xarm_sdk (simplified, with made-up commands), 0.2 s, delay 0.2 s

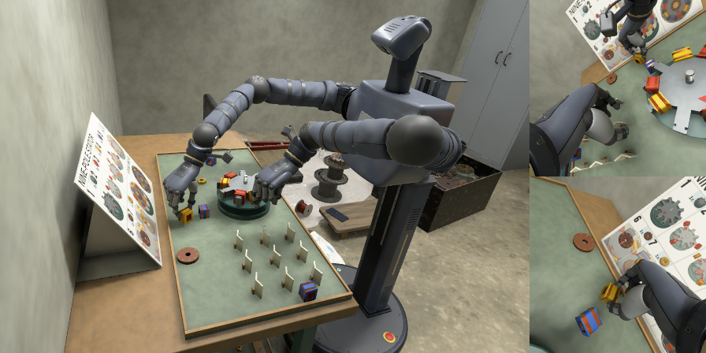R 691 -5 55, -1 0 -100, 83 56 0, 15, tips 15 25 124, 15 67 125, 6 44 70, -10 40 61, -21 40 55. L 479 93 116, 2 -1 -100, -99 -12 -2, 22, tips 14 -21 124, 15 -74 126, 6 -43 73, -10 -40 64, -22 -40 57. Base. Camera 795 808 628, -34 -81 -48, -93 34 9
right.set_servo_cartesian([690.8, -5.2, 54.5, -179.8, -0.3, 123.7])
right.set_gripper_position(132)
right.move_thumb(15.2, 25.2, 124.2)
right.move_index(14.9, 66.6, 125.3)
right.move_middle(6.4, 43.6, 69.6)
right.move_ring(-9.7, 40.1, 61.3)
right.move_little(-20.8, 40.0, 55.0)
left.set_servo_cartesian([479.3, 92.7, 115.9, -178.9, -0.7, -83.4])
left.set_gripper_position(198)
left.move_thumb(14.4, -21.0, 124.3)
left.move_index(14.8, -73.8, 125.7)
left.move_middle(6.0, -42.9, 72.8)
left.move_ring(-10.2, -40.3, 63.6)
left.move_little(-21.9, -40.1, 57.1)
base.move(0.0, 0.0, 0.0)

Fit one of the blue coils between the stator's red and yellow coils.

right.set_servo_cartesian([644.2, -24.0, 137.6, -179.9, -0.4, 110.0])
right.set_gripper_position(4)
right.move_thumb(16.3, 45.8, 118.3)
right.move_index(17.9, 46.4, 119.2)
right.move_middle(6.4, 43.6, 65.3)
right.move_ring(-9.7, 40.5, 58.0)
right.move_little(-20.8, 40.0, 52.7)
left.set_servo_cartesian([469.9, 211.6, 108.1, -179.5, -0.2, -85.0])
left.set_gripper_position(205)
left.move_thumb(14.9, -20.5, 124.3)
left.move_index(14.7, -72.9, 125.7)
left.move_middle(5.8, -43.1, 74.1)
left.move_ring(-10.2, -40.2, 66.3)
left.move_little(-21.7, -39.8, 58.2)
